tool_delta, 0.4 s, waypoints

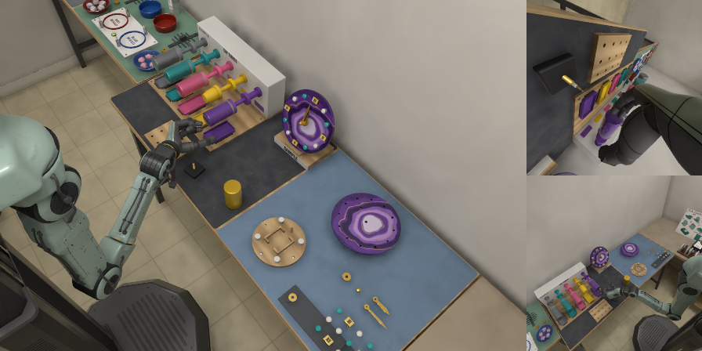R -185 1081 919, 81 24 53, -58 23 78, 70, tips 20 11 148, 31 100 150, 8 101 149, -13 48 80. Base. Camera 1210, 1 82 57, 100 -1 0

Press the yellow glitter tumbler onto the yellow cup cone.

R516399484514549522499t499500500i500500500m500500500r500500500 B500500500
